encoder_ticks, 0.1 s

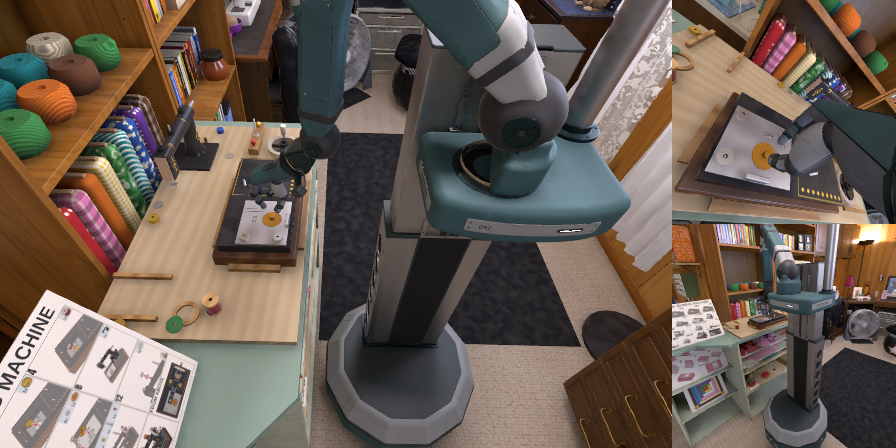R joints 107 41 136 -36 1, -42 -409 995, -1 -2 -100, -31 -95 2, 9, tips 15 29 124, 15 64 125, 7 42 71. Torso joints 837. Base. Camera 545 -262 1606, -66 1 -75, -2 100 2
3271,2519,3595,1643,2059,9,15,29,124,15,64,125,7,42,71,837,0,0,2048

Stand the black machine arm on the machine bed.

3272,2520,3594,1644,2058,9,15,29,125,15,64,125,6,42,72,837,-3,0,2048
